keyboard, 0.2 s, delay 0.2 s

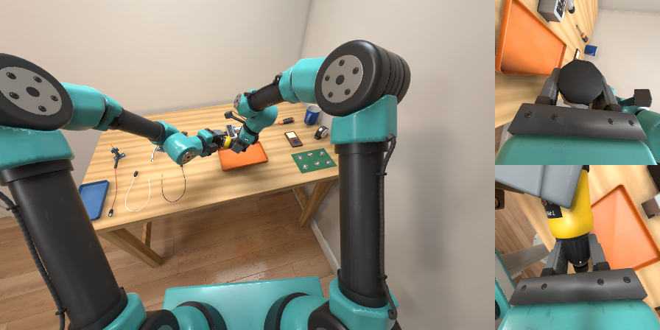R -44 539 572, -54 84 -1, 14 10 98, 36. L -121 514 585, 54 41 73, 35 -90 24, 52. Camera 698, 0 76 65, 100 0 0

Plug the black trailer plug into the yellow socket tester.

R> a3 w1 z36 L> x10
